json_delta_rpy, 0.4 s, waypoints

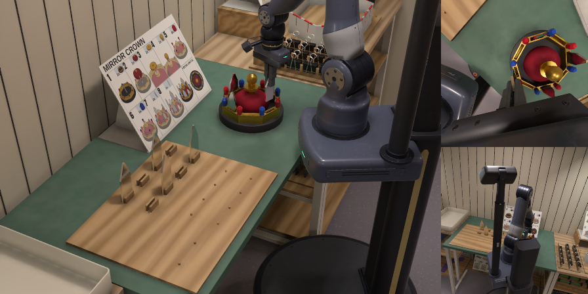R 243 -200 173, 0 1 -100, 63 -77 0, 4. Base. Camera 455 1448 1119, -3 -81 -59, -100 4 -1

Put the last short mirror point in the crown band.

{"arm": {"position": {"x": -8.4, "y": -10.1, "z": -28.5}, "rotation": {"roll": -0.3, "pitch": 0.5, "yaw": -0.3}, "grip": 0.00}, "base": {"forward": -0.1, "left": 0.0, "turn_left": 0.0}}
